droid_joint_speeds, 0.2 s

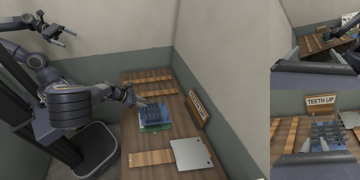R joints 83 43 60 140 27 -64 119, 393 -419 957, 64 -46 -62, -58 -81 0, 34. L joints -14 -39 7 141 39 37 109, 263 61 1241, 53 -74 -43, -84 -52 -14, 110. Torso joints 583. Base. Camera 95 -754 1508, 42 57 -70, 75 -66 -8

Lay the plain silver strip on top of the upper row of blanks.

[0.06, -0.17, 0.13, 0.10, 0.13, 0.03, 0.04, 0.69, 0.00, 0.00, 0.00, 0.00, 0.00, 0.00, 0.00, 0.00, 0.000, 0.000, 0.000, 0.00]
